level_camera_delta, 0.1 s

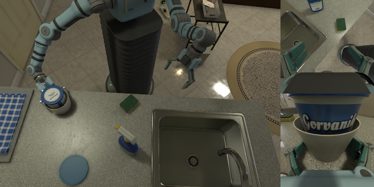R -414 969 433, 64 25 -73, -75 0 -66, 112. L 197 750 468, -41 86 -32, -63 0 78, 120. Camera 998, 4 89 45, 100 -5 0

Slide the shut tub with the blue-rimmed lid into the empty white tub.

R500499500500500500508 L500500500
